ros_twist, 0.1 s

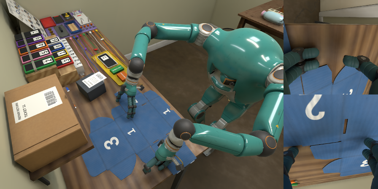R 698 -145 24, 43 11 -89, -1 99 12, 121, tips 0 -70 145, 12 68 146, -12 68 146. L 749 188 18, 51 -1 -86, 86 0 51, 38, tips 0 29 129, 12 -27 131, -12 -27 131. Base. Camera 905 373 739, -35 -57 -75, -84 54 -2

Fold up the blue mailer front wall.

right_twist: {linear: {x: -0.101, y: -0.005, z: -0.005}, angular: {x: 0.00, y: 0.00, z: 0.00}}
right_gripper: {position: 0.120}
right_thumb: {thumb_x: 0.000, thumb_y: 0.000, thumb_z: 0.000}
right_index: {index_x: 0.000, index_y: 0.000, index_z: 0.000}
right_middle: {middle_x: 0.000, middle_y: 0.000, middle_z: 0.000}
left_twist: {linear: {x: -0.103, y: 0.007, z: -0.003}, angular: {x: 0.00, y: 0.00, z: 0.00}}
left_gripper: {position: 0.039}
left_thumb: {thumb_x: 0.000, thumb_y: 0.000, thumb_z: 0.000}
left_index: {index_x: 0.000, index_y: 0.000, index_z: 0.000}
left_middle: {middle_x: 0.000, middle_y: 0.000, middle_z: 0.000}
cmd_vel: {linear: {x: 0.000, y: 0.000}, angular: {z: 0.00}}
